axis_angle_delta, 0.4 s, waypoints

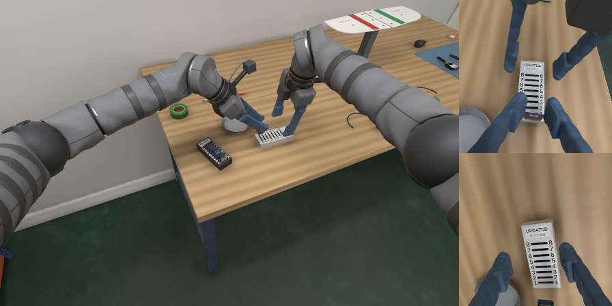R 717 9 73, 15 11 -98, -82 -54 -19, 60. L 676 73 88, 32 -59 -74, -88 -47 -1, 23. Camera 113 28 592, 64 15 -75, 23 -97 0

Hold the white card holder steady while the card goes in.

right position: 0.1 0.0 0.0; rotation: -0.45 -0.81 0.37 0.5
left position: 0.8 -0.9 -0.2; rotation: -0.38 -0.17 0.91 6.1; gripper: 1.7
